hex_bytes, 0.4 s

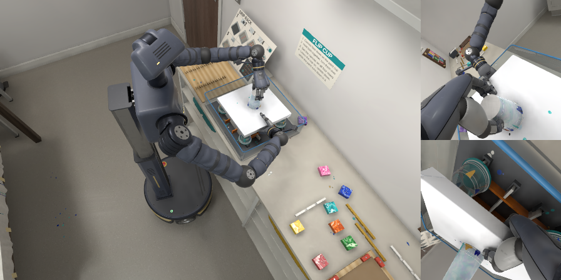R 280 1152 815, -41 -10 91, 5 99 13, 0, tips 16 34 122, 21 48 125, 5 47 123, -13 47 121, -28 49 109. L 245 1064 892, 2 100 -8, -23 8 97, 44, tips 16 -14 124, 24 -73 125, 6 -72 125, -10 -42 56, -22 -42 51. Base. Camera 1274, 0 87 50, 100 0 0

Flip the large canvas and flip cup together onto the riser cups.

7EE8797EE7FB806826FFF8008008008008008008008008008008008008008008007FB80B87480F81C80EB2F800800800800800800800800800800800800800800800800800800
